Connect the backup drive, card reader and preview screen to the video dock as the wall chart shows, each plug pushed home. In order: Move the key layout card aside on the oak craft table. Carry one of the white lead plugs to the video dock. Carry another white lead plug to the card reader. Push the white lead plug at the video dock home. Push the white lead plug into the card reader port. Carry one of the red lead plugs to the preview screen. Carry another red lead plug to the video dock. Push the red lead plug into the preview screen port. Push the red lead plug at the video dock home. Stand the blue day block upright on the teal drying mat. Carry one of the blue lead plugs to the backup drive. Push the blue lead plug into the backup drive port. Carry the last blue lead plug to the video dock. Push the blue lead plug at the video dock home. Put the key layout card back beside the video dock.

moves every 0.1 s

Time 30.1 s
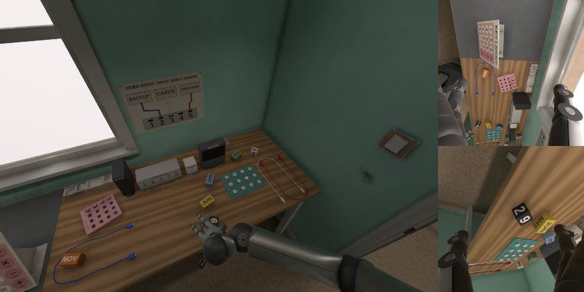C545 R503684312500589546414476545126t500424645i523603629m500574647r477603629e589627267 L290578296494599513458486590126t500576645i523398629m500426646r477399630e373515259 E500544

R511504487498506497500
R509503490499505497500
R506502493499503498500
R504501495
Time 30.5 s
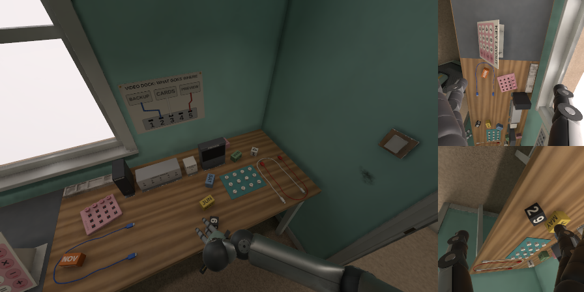C545 R508686307508590543418481554126t500424645i523603629m500574647r477603629e589629262 L290578296494599513458486590126t500576645i523398629m500426646r477399630e373515259 E500544

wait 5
R501499499
hold
hold
hold
R501499499 L502500498
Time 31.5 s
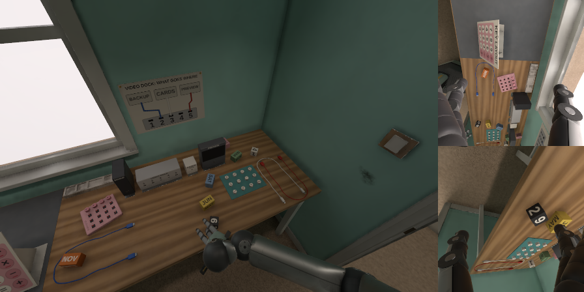C545 R508686307508590543418482554126t500424645i523603629m500574647r477603629e589629262 L290578296494599513458486590126t500576645i523398629m500426646r477399630e373515259 E500544

L501504498501499500500
L500509497501498499500
L499515497502497498500
L498521497503495498500e493510493
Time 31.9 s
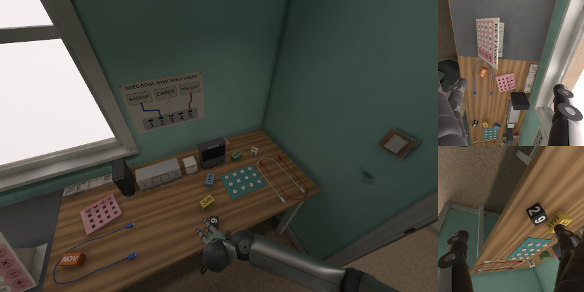C545 R508686307508590543418482554126t500424645i523603629m500574647r477603629e589629261 L289583296495599515455485588126t500576645i523398629m500426646r477399630e371518258 E500544

L498527497503494498500e492510490
L499532499504494498500e491513489
L501537501505492497500e490517488
L502540504506491496500e489520487
